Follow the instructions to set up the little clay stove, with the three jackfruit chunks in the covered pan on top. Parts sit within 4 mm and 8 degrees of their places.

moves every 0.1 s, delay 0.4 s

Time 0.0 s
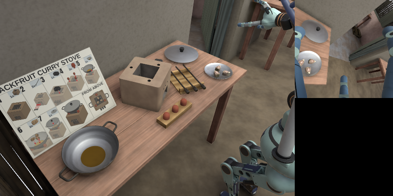C543 R632621526458530586583475550142t500418647i571541647m429541647e692590393

hold
B500499500
B502495500
B504490500
B505486500
B506482500
B508477500
B510473501
B511470501
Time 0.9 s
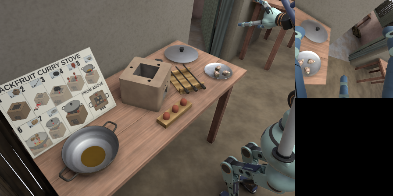C543 R634621528458530586583475550142t500418647i571541647m429541647e694590396

B511468500
B512466500
B512465501
B513464501
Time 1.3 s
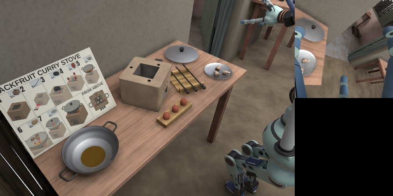C543 R639621536458530586583475550142t500418647i571541647m429541647e699590402

B513463500
B513463500
B512465500
B512467501
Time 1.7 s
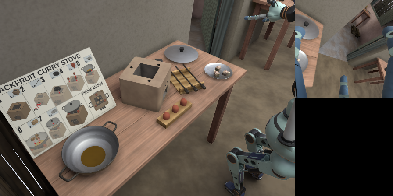C543 R650621550457530585583475550142t500418647i571541647m429541647e711590419

B511468501
B510471500
B509474500
B508478500
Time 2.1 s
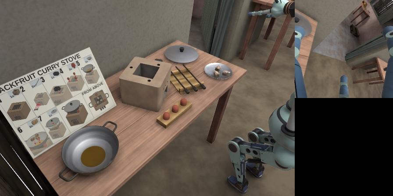C543 R660621564457530585583475550142t500418647i571541647m429541647e721590432

B507481500
B505486500
B503491501
B502496500
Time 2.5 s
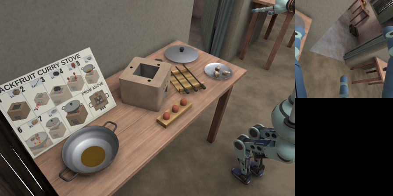C543 R667621573457530585583475550142t500418647i571541647m429541647e727590440

hold
hold
hold
hold
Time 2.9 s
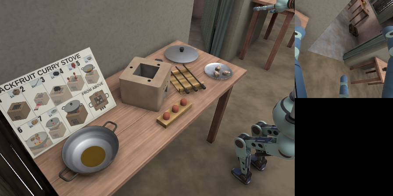C543 R671621579457530585583475550142t500418647i571541647m429541647e731590446

hold
hold
B500500501
B500500509
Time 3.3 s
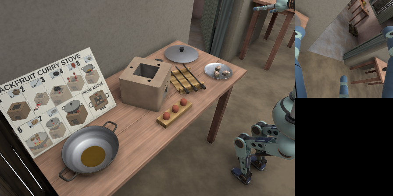C543 R670621579457530585583475550142t500418647i571541647m429541647e731590446

B500500524
B500500540
B500500552
B500500561
B500500567
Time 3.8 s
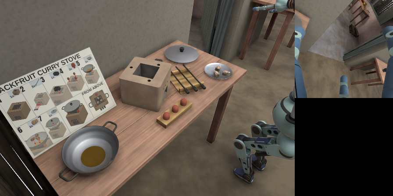C543 R667621578454530584581475553142t500418647i571541647m429541647e732590447

B500500569
B500500566
B500500561
B500500551
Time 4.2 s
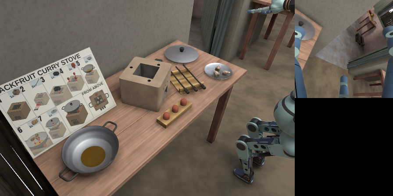C543 R653621568440530574570475567142t500418647i571541647m429541647e740590451

B500500538
B500500523
hold
hold
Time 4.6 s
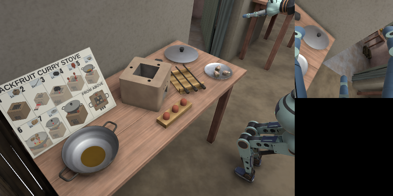C543 R640621556428530562557475578142t500418647i571541647m429541647e747590457

R496500497499501503500t500502500i498499500m502499500 B500500500
R492502493498502506500t500512500i490494500m510494500
R486514486495500506500i490494500m510494500
R479525478492499505500t500510500i491495500m509495500
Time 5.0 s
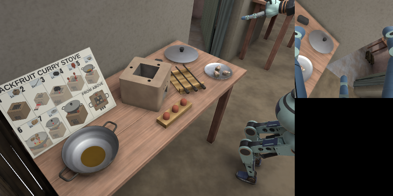C543 R637621553425530559553475581142t500418647i571541647m429541647e749590458

R475532474491498503500t500507499i491495499m509495499
R475536472492498501500t500506500i491495500m509495500
R476537471493499499500t500505500i491495500m509495500
R477537470493499497500t500506500i490494500m510494500
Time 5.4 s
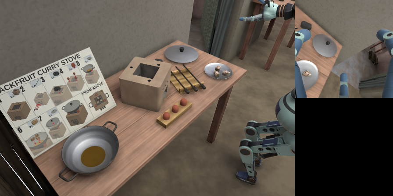C543 R631626547423528557556486582124t500430647i560535647m440535647e753588470

R478537469494500495500t500507500i490494500m510494500
R480537468496501494500t500508500i490494500m510494500
R481537469499502493500t500508500i490494500m510494500
R482538468500502492500t500508500i490494500m510494500
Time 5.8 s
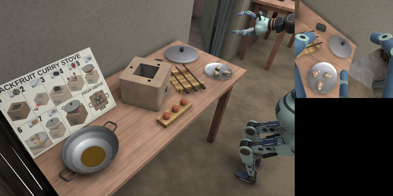C543 R621642534422534553554495584103t500437647i550529647m450529647e747584488

R482539467502503491500t500508500i489494500m511494500
R484539467504504491500t500508500i489494500m511494500
R485538467507504491500t500511500i489494500m511494500
R486539467509504491500t500512500i494496500m506496500
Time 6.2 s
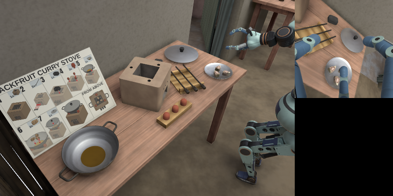C543 R612659520428544554556491582078t500447647i538522647m462522647e728581498

R486539467509504492500t500512500i495497500m505497500
R486538467510505493500t500512500i496498500m504498500
R487537468511505494500t500503499i498499499m502499499
R487537469512505495500t500508497i487493495m513493495
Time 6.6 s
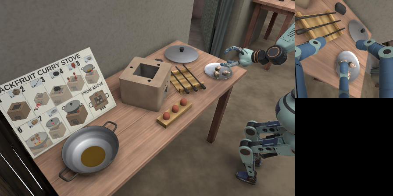C543 R606676506438547563559475577053t500459647i527515647m473515647e698583493

R487535470512507497500t500505500i499499500m501500500
R488534472512508499500t500510498i489494496m511494496
R488529479511509501500t500519493i480488488m520488488
R489523486510510503500t500500501i504503502m496502502
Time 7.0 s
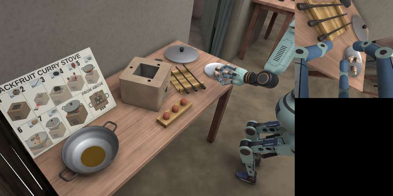C543 R600692492448541575562458566039t500468646i522513646m478513646e671595476

R492515496507508503500
R496507504504506502500
R498502505i508504502
Rm497502500
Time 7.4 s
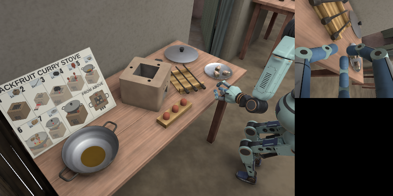C543 R595705483459526587571449548006t500484642i507504639m493504639e654614460

hold
hold
R496507509
R492514518
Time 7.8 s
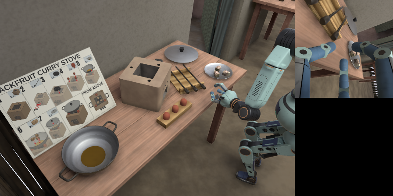C543 R594707484464522590574448543036t500474647i523513646m478513647e650619459

R489519524
R487521527
R488520527500499500500
R489518526
R491512522
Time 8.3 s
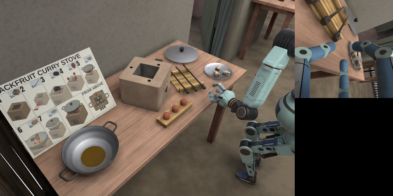C543 R592711489464522590574448543037t500474647i523513646m477513646e647622462

R493507517
R494503513
R495501512
R497500507
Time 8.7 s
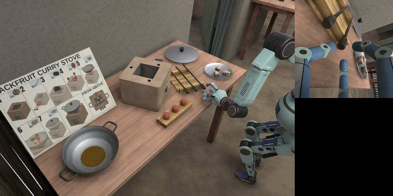C543 R587718499463522590574448543037t500474647i523513646m477513646e642627466

hold
R500500500
Rt500505500i496498500m504498500
hold
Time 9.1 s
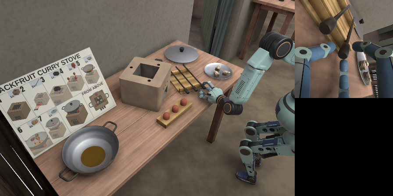C543 R584720506463522590574448543037t500474647i523513646m477513646e640628470

Rt500505500m504498500
Rt500505500i496498500m504498500
Rt500505500i496498500m504498500
Rt500505500i496498500m504498500
Rt500505500i496498500m504497500
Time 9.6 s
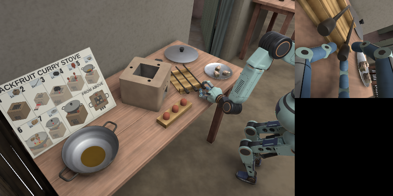C543 R584720506463522590574448543031t500477647i521512646m479512646e640628470

Rt500503500i496498500m504497500
Rt500500499i496498500m499500500
Rt500499499i496497500m499500499
Rt500505498i496498498m506496497
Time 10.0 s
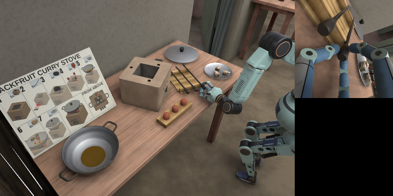C543 R584720506463522590574448543021t500483647i516509646m484510647e640628470

Rt500514494i487493492m517490491
Rt500518492i481489487m522487488
hold
hold
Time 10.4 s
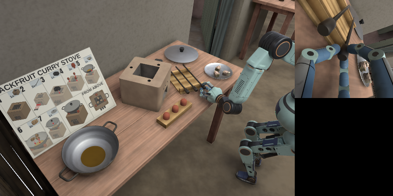C543 R584720506463522590574448543019t500483647i513508647m483510647e640628470

hold
R500496500503500502500
R500491499506500503500
R500488499508500503500
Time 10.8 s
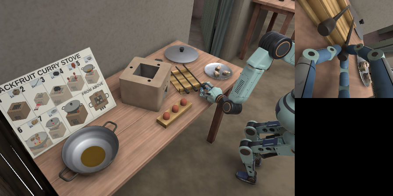C543 R584720506463522590574448543015t500486646i512507646m485509646e640628470

R500486500509500503500
R500485500510500504500t500517491i481490488m521486487
R501486499509499504500t500519490i479488486m523485485
R503488493507495502500t500521488i476487483m525483482
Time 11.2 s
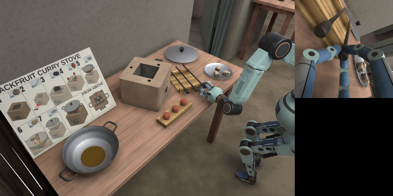C543 R584717506462515591575448540014t500486646i512507646m486509646e640630470

R505488485504491499500i475486482m526482481
R508489475504487498500
R511490467504485498500
R513490463504485497500
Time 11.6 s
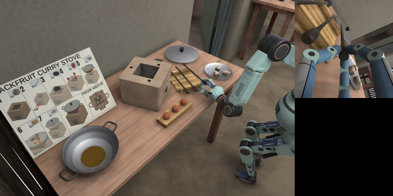C543 R584711505459502591577447536014t500486646i512507646m486510646e640630468

R513490463504484497500
R512490464504484498500
R510490465504484498500
R506490466504484497500i476487483
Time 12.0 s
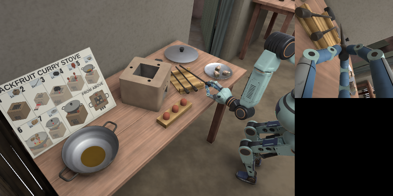C543 R589706491440500580565442548014t500486646i512507646m486510646e645624463

R503490467504484497500
R499491469504485498500
R496491472504485498500
R493492476503485498500
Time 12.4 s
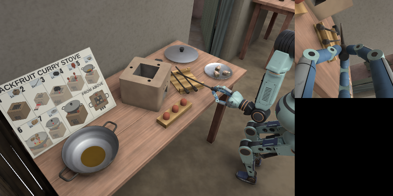C543 R592702475422499563549436559014t500486646i512507646m486510646e651619457

R491492481503487498500
R491494487503491498500
R493496492502494499500
R496497496
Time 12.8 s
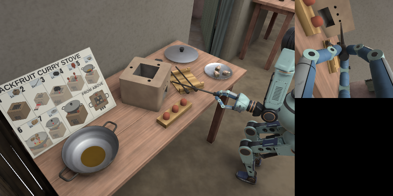C543 R591698462410499543532432565014t500486646i512507646m486510646e655615456

hold
hold
R500500500500499501500
hold
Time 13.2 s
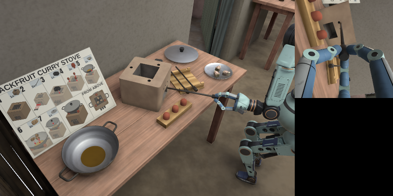C543 R588696457406500534524429566014t500486646i512507646m486510646e656613458

hold
R498503500500501502500
R496507500501501503500t501521487i476488483m526481480
R495508500502501503500
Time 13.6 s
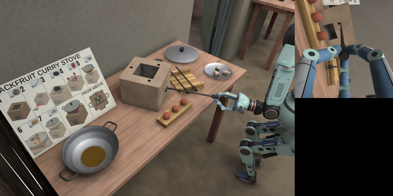C543 R588696457406500533524429566014t500486646i512507646m486510646e656612458

R497506500501501503500
R498503500
hold
R500500500501500501500
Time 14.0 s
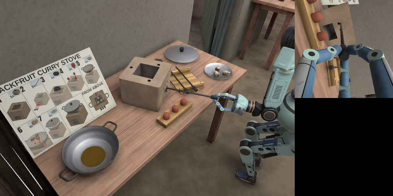C543 R586698457406497535527429565014t500487646i511507646m486510646e653616457

hold
hold
R500500500500501501500
R500500500500501502500
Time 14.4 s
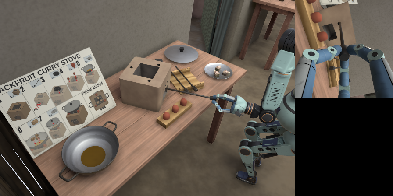C543 R586699457406495535528429565014t500487646i511507646m486510646e652618456

hold
hold
hold
R500501500
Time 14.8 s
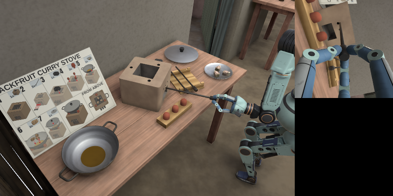C543 R586699457407494536530430565014t500487646i511507646m486510646e652619456

R500503500
R499504501
R499504501
R499504501t501521488i477488484
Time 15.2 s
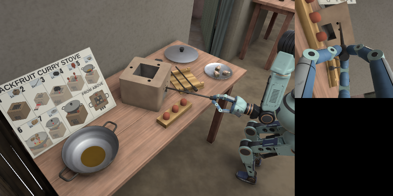C543 R586699457407493536530430565014t500487646i511507646m486510646e652619455

R499505501
R498504501
R496502501
R495500502
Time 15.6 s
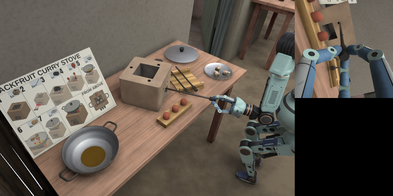C543 R585701458407493536530430565014t500487646i511507646m486510646e650621455

R495500502
R496500501
R496500501
R495499502
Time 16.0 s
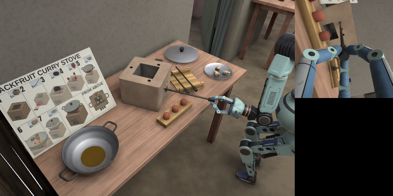C543 R584703458407493536530430565014t500487646i511508646m486510646e649622455

R495499502
R497500501
R499500501
hold
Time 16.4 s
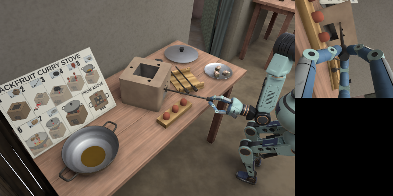C543 R582703459407493536530430565014t500487646i511508646m486510646e649622456

hold
hold
R491500503
R481500507500500499500
R473500510500500498500
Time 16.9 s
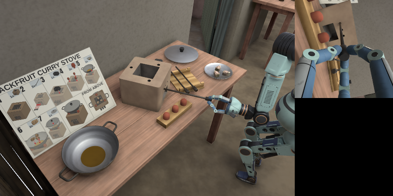C543 R581703459407493536530430565014t500487646i511508646m486510646e648622457

R470500511499500498500
R469500511
R469500511499500498500
R470500511
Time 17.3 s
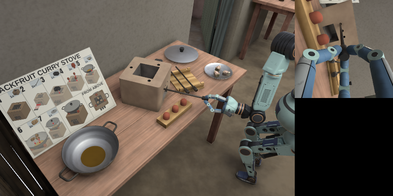C543 R574703462407495536529429565014t500487646i511508646m486510646e647623460

R470500511499500498500t501521488i477488485m527481479
R469500511499499498500
R470500511499499498500
R475500510499500498500
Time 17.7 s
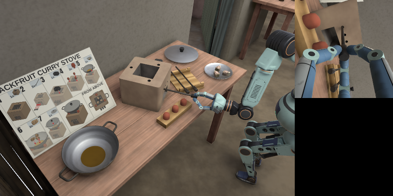C543 R560703467407498537528429565014t500487646i511507646m486510646e644624466

R481500507500500498500
R490500504
Rt501516491i484492491m521484485
Rt501515492i485493492m520485486
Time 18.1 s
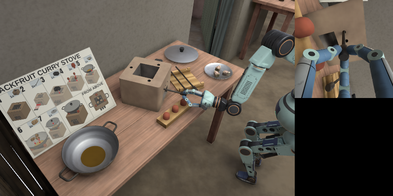C543 R547703471407501537525430566014t500487646i511507646m486510646e642626470

Rt501515492
Rt501516492m521485486
R499501500500499500500
R498501501
R497501502500499500500
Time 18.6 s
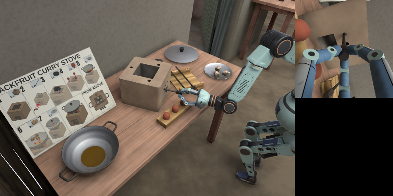C543 R544703472407501536525429566014t500486646i512508646m486510646e641627471

R496500502
R495500502
R495500502
R496500502
R496500502
